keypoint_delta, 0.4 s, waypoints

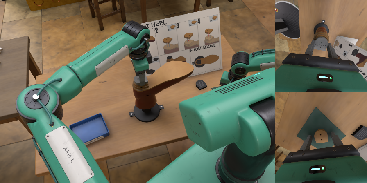R 350 970 704, 0 100 -1, -89 0 46, 68. L -43 750 646, 1 100 -1, -24 2 97, 45. Camera 989, -6 79 61, 100 7 0

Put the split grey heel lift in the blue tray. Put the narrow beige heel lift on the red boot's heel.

R500500499470501516528500486 L500500500503500491498500510
